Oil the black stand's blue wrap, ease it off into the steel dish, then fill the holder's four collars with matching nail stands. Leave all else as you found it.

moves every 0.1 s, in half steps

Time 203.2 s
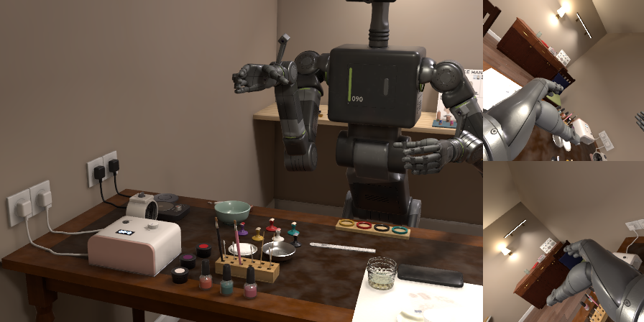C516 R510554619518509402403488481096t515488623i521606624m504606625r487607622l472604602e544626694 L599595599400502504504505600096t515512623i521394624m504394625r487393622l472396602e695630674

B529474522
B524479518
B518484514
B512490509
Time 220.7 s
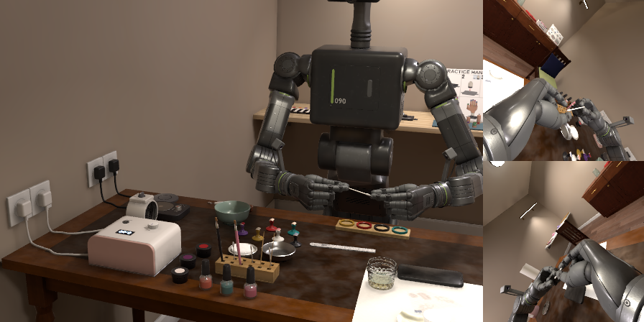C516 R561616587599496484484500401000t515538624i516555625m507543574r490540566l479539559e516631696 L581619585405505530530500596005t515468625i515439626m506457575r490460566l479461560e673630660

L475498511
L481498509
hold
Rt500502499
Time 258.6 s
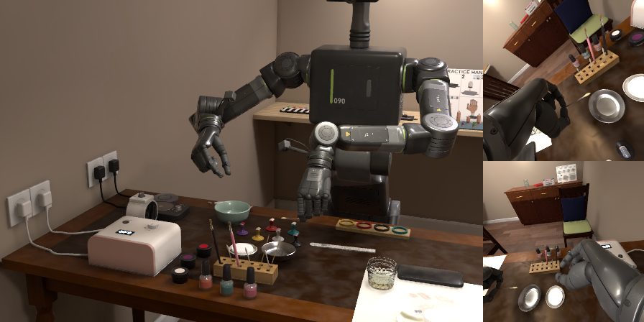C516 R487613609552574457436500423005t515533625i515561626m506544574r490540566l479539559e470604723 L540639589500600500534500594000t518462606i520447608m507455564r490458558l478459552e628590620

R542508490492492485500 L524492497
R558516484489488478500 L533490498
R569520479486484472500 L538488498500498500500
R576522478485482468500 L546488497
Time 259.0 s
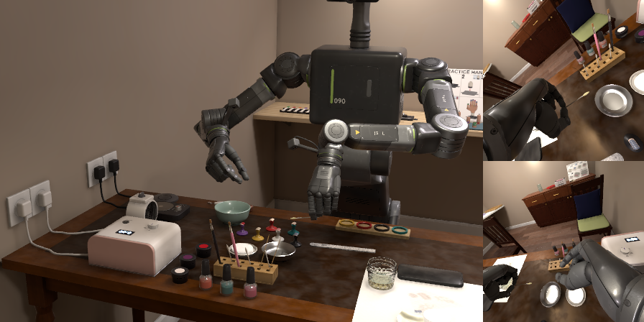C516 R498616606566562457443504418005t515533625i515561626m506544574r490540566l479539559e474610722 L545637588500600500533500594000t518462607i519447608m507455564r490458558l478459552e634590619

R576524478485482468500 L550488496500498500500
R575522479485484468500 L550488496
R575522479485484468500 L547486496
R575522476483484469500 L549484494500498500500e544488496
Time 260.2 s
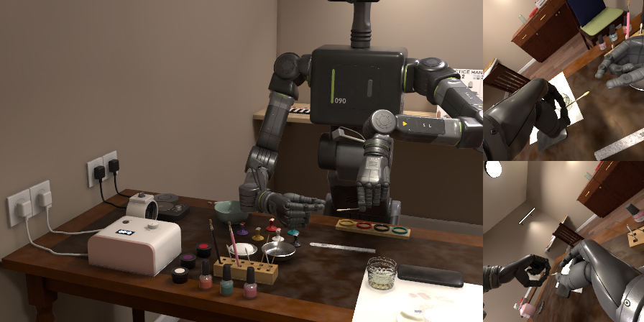C516 R549629592598488482482501402005t515533625i515561626m506544574r490540566l479539559e515633702 L575630585499600500530500595000t518462607i519447608m507455564r490458558l478459552e661587619

R530508492494494487500 L514494501
R513504499 L507496502
R503500503
hold
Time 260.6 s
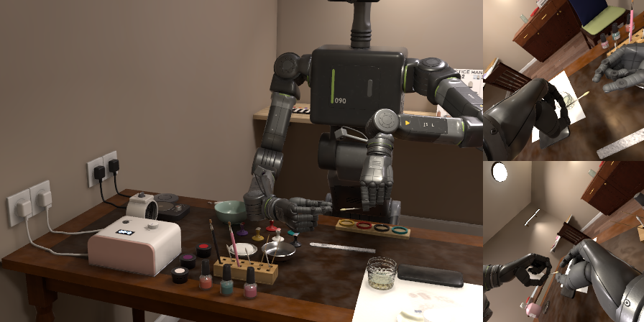C516 R552630591597484484484500401005t515533625i515561626m506544574r490540566l479539559e519634699 L576630585500600499529501596000t518462607i519447608m507455564r490458558l478459552e663587619

R499498501
hold
hold
hold
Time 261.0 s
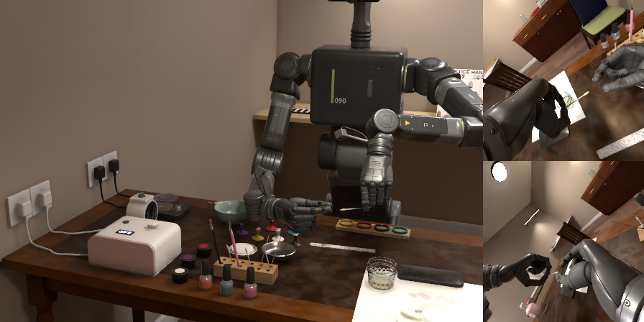C516 R552630591597484484484500401005t515533625i515561626m506544574r490540566l479539559e519634699 L576630585500600500529500596000t518462607i519447608m507455564r490458558l478459552e663587619

R497496503
L498498504
hold
hold
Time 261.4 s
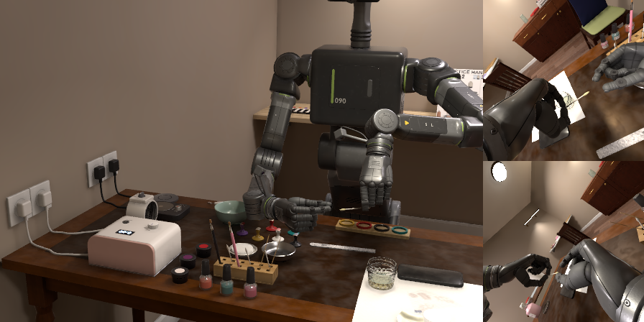C516 R552630591597484484484500401005t515533625i515561626m506544574r490540566l479539559e519634700 L576630585500600500529500596000t518462607i519447608m507455564r490458558l478459552e663587619

hold
R511506498496498490500
R522512494494498481500
R532510493496498480500 L500498500
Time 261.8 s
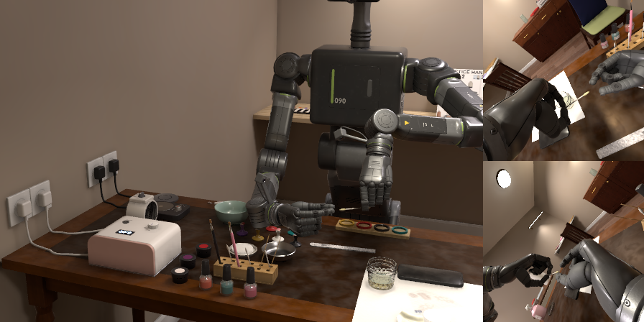C516 R554632590596476485485500401005t515533625i515561626m506544574r490540566l479539559e523633697 L576630585500600500529500596000t518462607i519447608m507455564r490458558l478459552e663587619

R534502494497500484500
R533496495498500491500
R527492497 L500496503
R516494500
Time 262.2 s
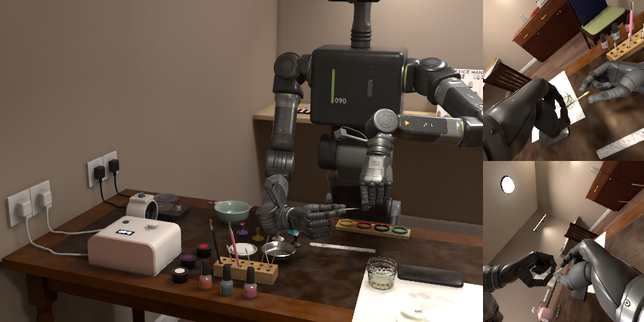C516 R561631589594470486485499401005t515533625i515561626m506544574r490540566l479539559e529633695 L576630585500600500529500596000t518462607i519447608m507455564r490458558l478459552e662587619

hold
hold
hold
Rt501506500i501495500
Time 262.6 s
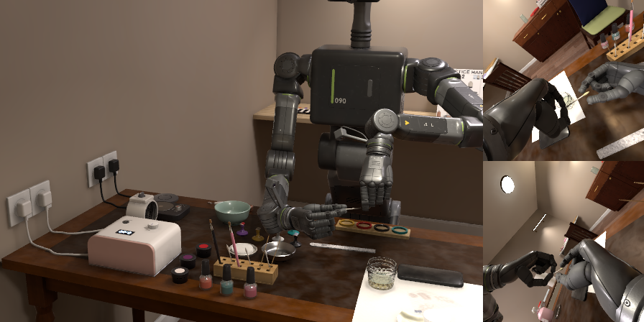C516 R561631589594470486485499401005t515533625i515561626m506544574r490540566l479539559e530634695 L576630585500600500529500596000t518462607i519447608m507455564r490458558l478459552e662587619

R500496500
Rt500502500i500498500
Rt500505499i500496499m500500499r500500499l500500499
Rt500501500i500498500m500499500r499500500l500500501
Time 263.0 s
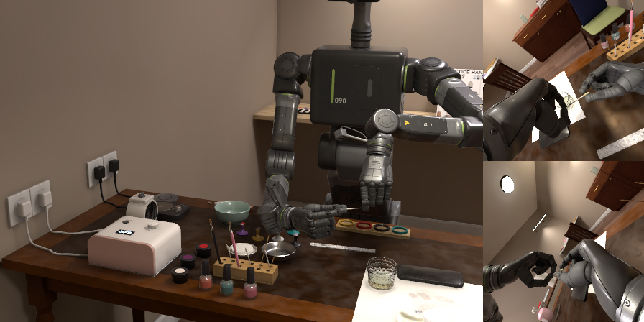C516 R561631588594470486485499401000t515538624i516556625m506544574r490540566l479539559e530633695 L576630585500600500529500596000t518462607i519447608m507455564r490458558l478459552e663587619

Rt500501500l500500501
Rt500503499i500497499l501500500
R500498503m500500498r500500498l500500498 Lt499497499i501504497
hold
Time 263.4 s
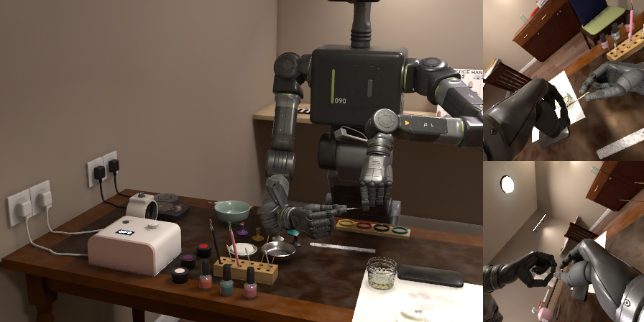C516 R561631588594470486485499401000t515539624i516556625m506543574r490540566l479539559e530633695 L576630585500600500529500596000t518462607i519447608m507455564r490458558l478459552e663587619

Rm500500498r500500498
Rt500504499i500497499m500500498r500501498l500501499
Rl501501498
Ri500496499m500500498
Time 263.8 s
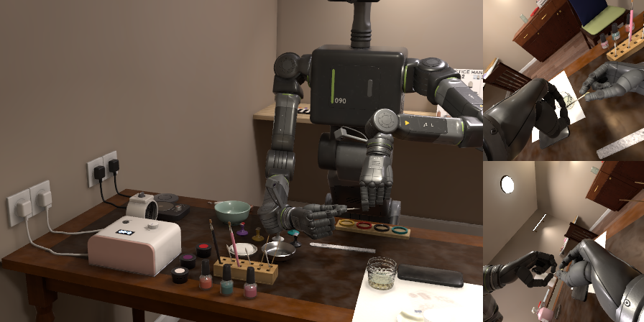C516 R561631588594470486485499401000t515539624i516556625m506543571r490541563l479540557e530633695 L576630585500600500529500596000t517462607i519447608m507455564r490458558l478459552e663587619

Rr500500499
hold
Rt500503499i500497499 Lt500498499i501502498
Rt500502499i500498499 Lt501500500i500501500
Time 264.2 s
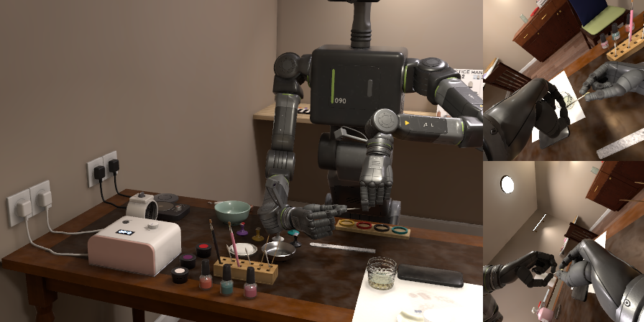C516 R561631588594470486485499401000t515539624i516555625m506543570r490541562l479540556e530633695 L576630585500600500529500596000t517462607i519447608m507455564r490458558l478459552e662587619

Rm500500501r500500501l500500501 Lt500501500i500499500
Ri500499500 Lt500502500i500498500
Rt500504499i500497499 Lt500503500i500497500
Rt501504499 Lt500504500i499496500
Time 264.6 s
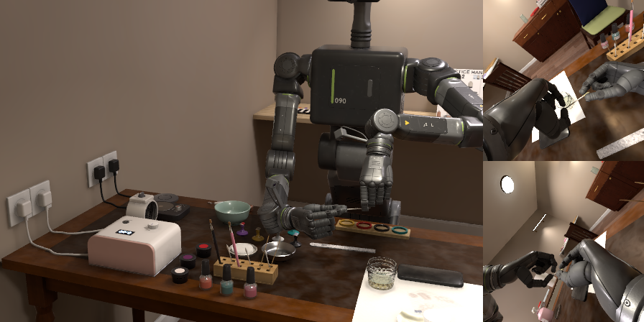C516 R561631588594470486485499401000t515539624i516556625m506543571r490541563l479540557e530633695 L576630585500600500529500596000t518465607i519445608m507455564r490458558l478459552e662587619

Ri501496499m500500499r500500499l500500499 Lt500506501i499493500m500501504r500500502l501502502
Lt500504500m500500506l501502503
Lt500501500m500500506r500501506l500501506
Rr500500499 Lm500500506l500500505
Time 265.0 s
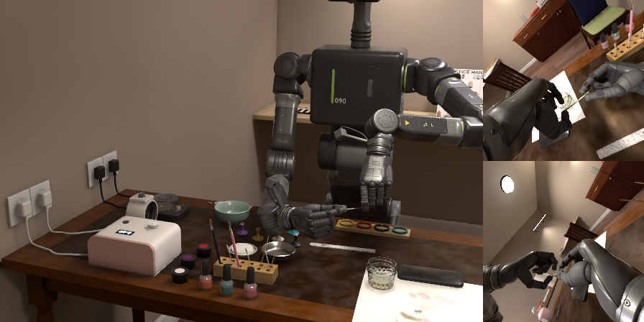C516 R561631588594470486485499401000t515539624i517555626m506543570r490541562l478540556e530633695 L576630585500600500529500596006t518469607i518438608m507456570r490459562l478461557e663587619

Rt500503500i500497499 Lr500500503
Rt500502500i500498499 Lr500500502
Rm500500501r500500501l501500501 Lm500500501r500500502l500500501
hold
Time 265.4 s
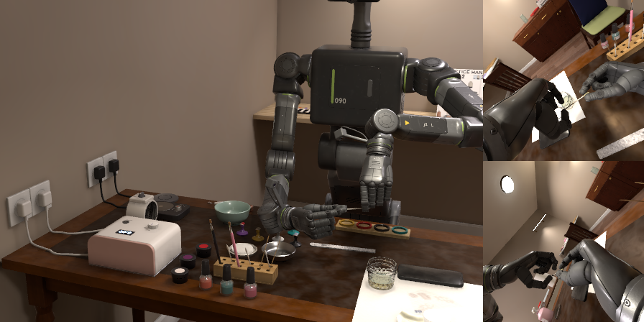C516 R561631588594470486485499401000t515539625i516556625m506543570r490541562l479540556e530633695 L576630585500600500529500596006t518468607i518438608m507456573r490459565l478461559e663587619

Ri500499500r500500502 Lr500501501
R491498502t500502499m500500501l500499501 L500498503
R477500504
R463500506501500501500t500501499m500500501r500500501 L500498506
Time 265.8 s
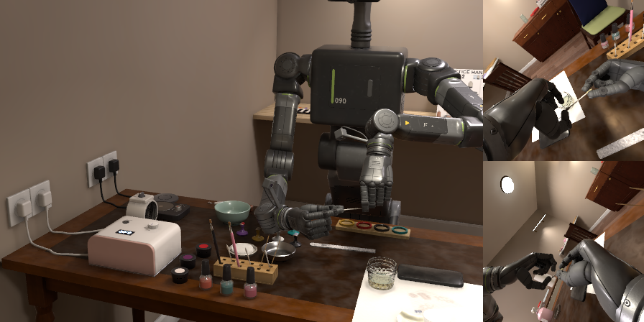C516 R558631589594470486485500401000t515539624i516556626m506543571r490541564l479539558e529633695 L576630585500600500529500596006t518468607i518438608m507456574r490460566l478461559e663587619

R454496509502502509500t500501500m500500501l500500501 L500498506
R453490510505504517500 L500498506
R455486510508506527500e439498528 L501498507501502501500
R460482509508506533500e429494528 L498498507501504501500
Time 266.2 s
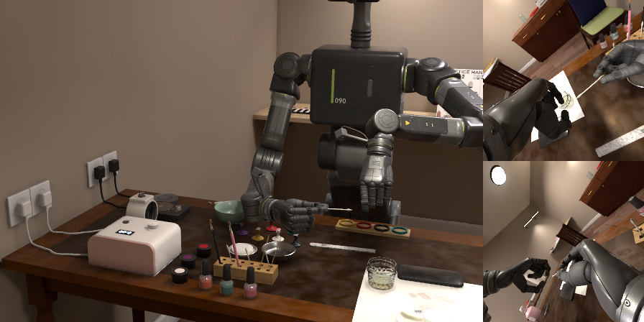C516 R548630590597486481481501402000t515539625i516556626m506543572r490541564l478539558e519633699 L576630586499600500530500595006t518468607i518438608m507456574r490460566l478461559e663587619

R460480509509506535500e431488524 L495498507503506503500e504494499
R461480508509508535500e431482521 L491498508504508504500
R461478508509508535500e429474520 L488500508505512506500
R461482508511508536500m500500501 L487502509507514507500
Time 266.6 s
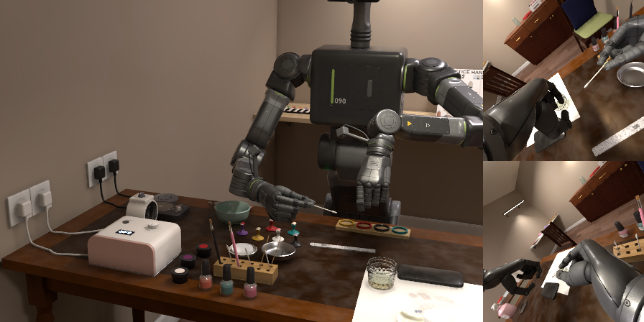C516 R541628591597510477476502403000t515539625i516556626m506543572r490541564l478539558e504629704 L574630587497600503536498593006t518468607i518438608m507456574r490460566l478461559e664586619

R461482508511508536500 L488502508508514509500
R463482506511510533500 L488500508508516509500
R461484505512512532500 L488500508506516510500
R463488506515512532500 L487502509505514509500
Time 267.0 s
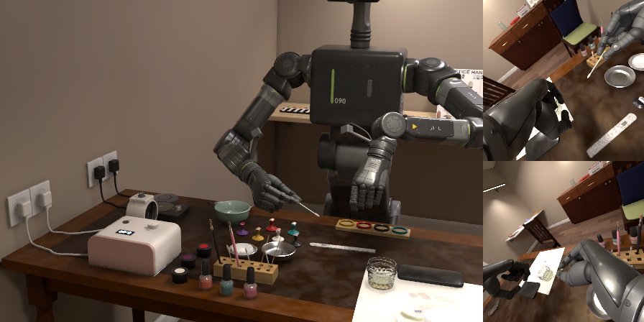C516 R531625591587539471467504406000t515539625i516556626m506543573r490541564l478539558e490621706 L571631589490599510548496588006t518468607i518438608m507456574r490460566l478461559e666587620

R461490505515514532500 L487504509507516507500
R462492502515516529500 L487502509508516509500
R463494501517516528500 L488500508508516509500
R463496501518520527500 L487500509508516509500
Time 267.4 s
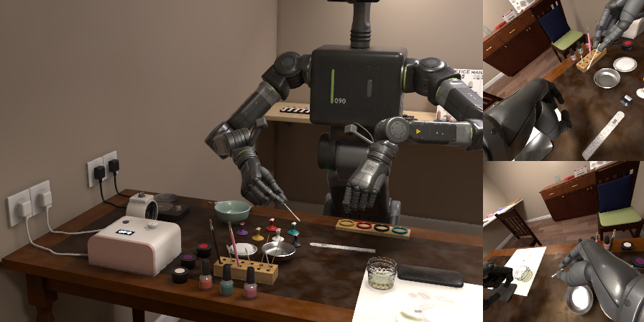C516 R522625591573560467455506411000t515539625i516556626m506543573r490541564l478539558e484615705 L568632591486598517558494581006t518468607i518438608m507456574r490460566l478461559e666588621

R463498501518522524500 L487502509506514510500
R463502501518522524500 L487502509506514510500
R463504498520524522500 L487502509507516507500
R465506496519526521500 L485502508507516507500
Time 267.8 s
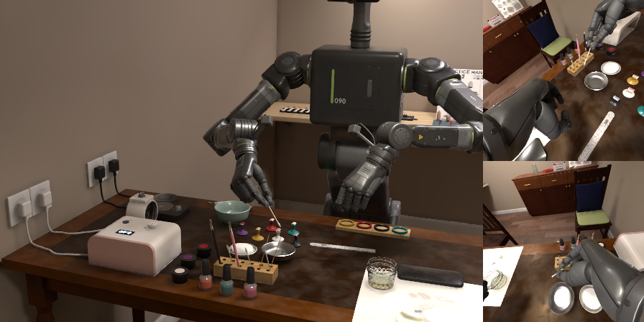C516 R513627591555576465439509421000t515539625i516556626m506543573r490541564l478539558e483612701 L564633593482596524567494574006t518468607i518438608m507456574r490460566l478461559e666589621

R466508495519528518500 L485502508508516509500
R466506495519528518500 L487502509506514510500
R468508497519526518500 L488502508505514509500
R468508497519526518500 L488502508507516507500
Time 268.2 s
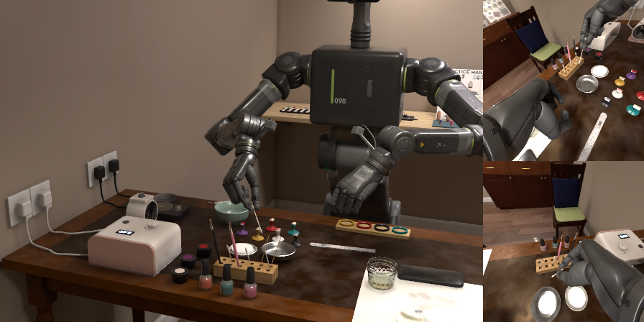C516 R505629590538587467423509437000t515539625i516556626m506543573r490541564l478539558e485609695 L561633594479593530576496565006t518468607i518438608m507456574r490460566l478461559e665591621

R468508494519528518500 L487502509508516509500
R465510494519528518500 L485502508508516509500
R465510494519526518500 L485502508508516509500
R465512491517526517500 L487502509507514507500
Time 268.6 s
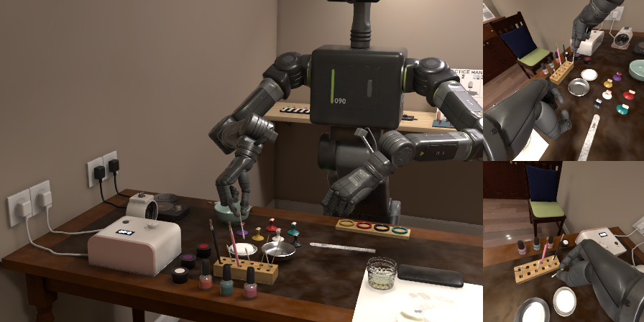C516 R497632588520595474411506455000t515539625i516556626m506543573r490541564l478539558e488606687 L558634596477589539583497555006t518468607i518438608m507456574r490460566l478461559e662593621

R465516488517526517500 L487502509507514507500
R471520486516522515500 L490502506504512507500
R477520483511516512500 L493500507502508506500
R483522481505508506500 L494500505504506504500
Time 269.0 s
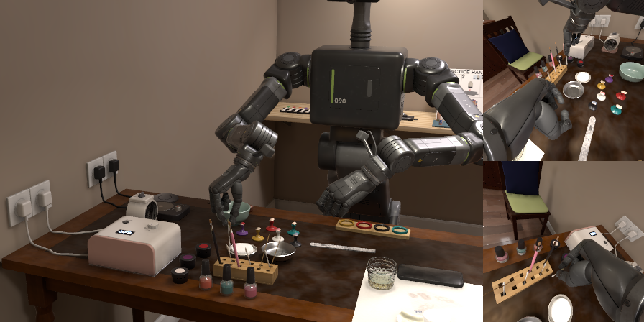C516 R491637585508598481405501468000t515539625i516556626m506543573r490541564l478539558e494603679 L556635597476587543587499549006t518468607i518438608m507456574r490460566l478461559e659595622

R487524479 L496498504503506503500
R494516484 L497498503
R499506493
hold
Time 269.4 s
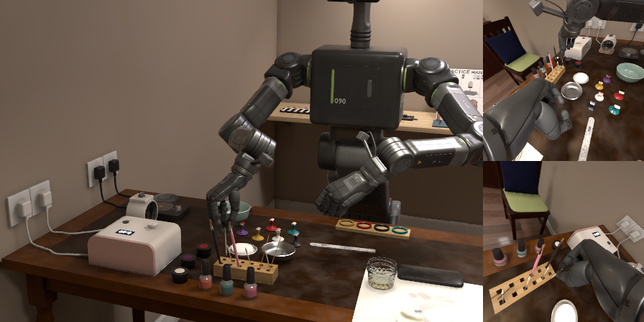C516 R489641581507598482405501469000t515539625i516556626m506543573r490541564l478539558e496602676 L555635597477586544588500547006t518468607i518438608m507456574r490460566l478461559e658596622

hold
R497496497
R495498491
R494498487
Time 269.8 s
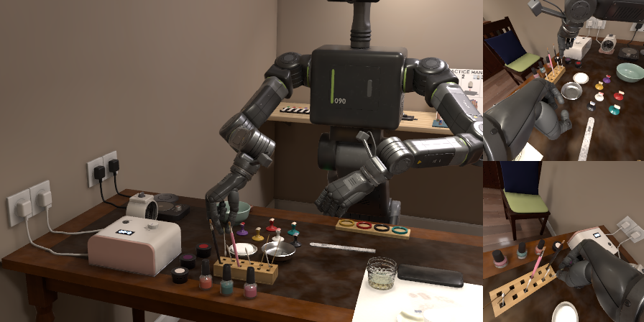C516 R488641580507598482405501469000t515539625i516556626m506543573r490541564l478539558e497602676 L555635597476586544588500547006t518468607i518438608m507456574r490460566l478461559e658596622

R494498490
R498496494
hold
R500496503499502501500
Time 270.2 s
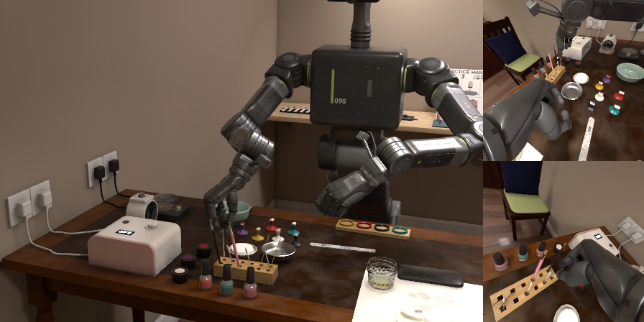C516 R488640578507598482405501469000t515539625i516556626m506543573r490541564l478539558e498601674 L555635597476586544588500547006t518468607i518438608m507456574r490460566l478461559e658596622

hold
R500498503500500500500
hold
R500498500
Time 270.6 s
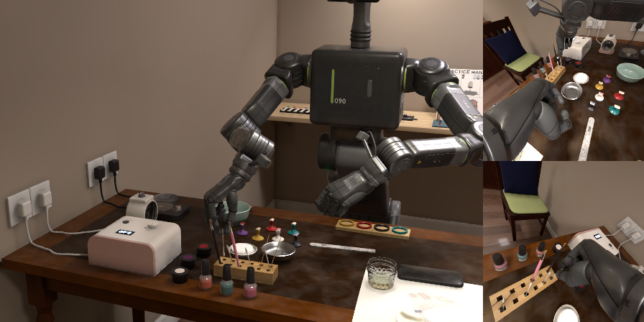C516 R487641578506598481405500469000t515539625i516556626m506543573r490541564l478539558e498601674 L555635597476586544588500547006t518468607i518438608m507456574r490460566l478461559e658596622

R504502499504500504500e506490489
R507506499508500512500
R507512499506500510500
R504516502
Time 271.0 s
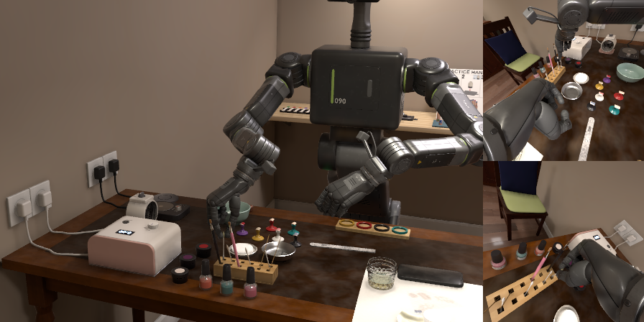C516 R488643578501599485405496469000t515539625i516556626m506543573r490541564l478539558e500599672 L555635597476586544588500547006t518468607i518438608m507456574r490460566l478461559e658596622

R501518501 L500498503
R500520503
R500522503
R500520503
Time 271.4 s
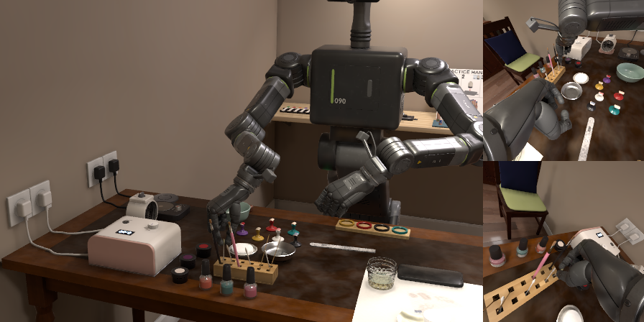C516 R488647578501599485405496469000t515539625i516556626m506543573r490541564l478539558e501601672 L555635598476586544588500547006t518468607i518438608m507456574r490460566l478461559e658596622

R501512501
hold
hold
hold
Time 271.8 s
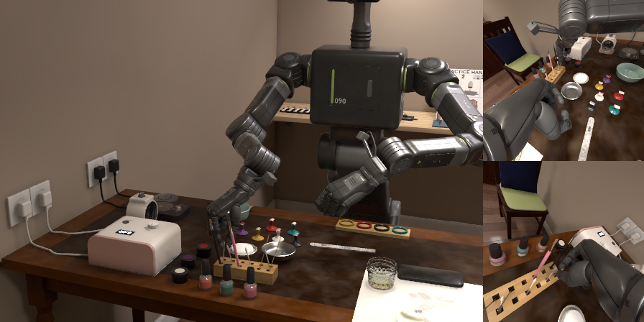C516 R488649578501599485405496469000t515539625i516556626m506543573r490541564l478539558e502601672 L555635598476586544588500547006t518468607i518438608m507456574r490460566l478461559e658596622

R500498503t500501500i500499500
Rt500501500i500499500
Rt500499500i500501500
Rt500498500i500502500
